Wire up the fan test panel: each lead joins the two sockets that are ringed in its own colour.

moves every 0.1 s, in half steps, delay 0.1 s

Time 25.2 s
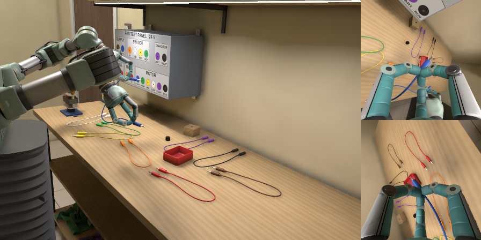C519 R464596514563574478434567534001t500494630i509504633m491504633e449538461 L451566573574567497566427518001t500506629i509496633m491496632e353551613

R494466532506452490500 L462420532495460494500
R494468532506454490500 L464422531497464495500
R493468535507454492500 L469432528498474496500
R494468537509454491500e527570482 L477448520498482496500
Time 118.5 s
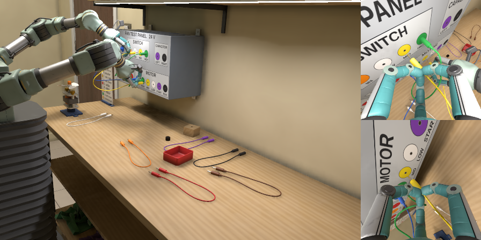C519 R453583621544571554434567466001t500493629i509504632m491504632e434538518 L441548635578562499528463412000t500510633i504498630m492494633e327527650

hold
R504496500 L502492504
R509494500 L505488506
R513494503 L509488509
R512496505 L510492506
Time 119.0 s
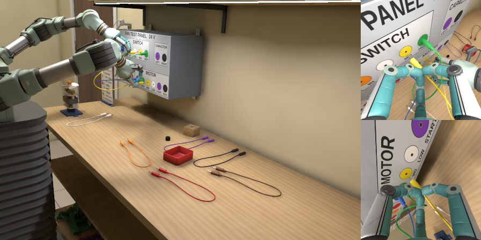C519 R454583621544571554434567466001t500493629i509504632m491504632e435538518 L442547636578562499529463412000t500510633i504498630m492494633e328527649

R509498509 L509500505
R507502510 L506504504
R507500510 L504508503
R509498509 L504508503
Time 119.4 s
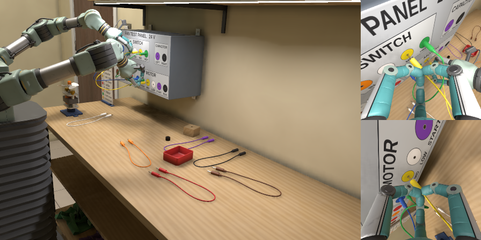C519 R456583622544571554434567466001t500493629i509504632m491504632e434539520 L444548637578562499528463412000t500510633i504498630m492494633e330527649

R507496505500500500500 L504504503
L504500503
L504494503t500491494
L504492504
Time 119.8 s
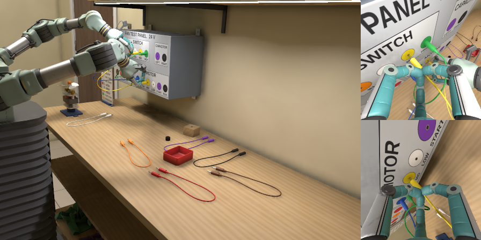C519 R457583623544572554434567465001t500494629i509504632m491504632e434540521 L445549638578562499528463412000t500510633i504498630m492494633e330528649

hold
Li493504495m510507492
L501498502500500500500t500490493i492505494m511508491
Lt500489492i491505493m513509489
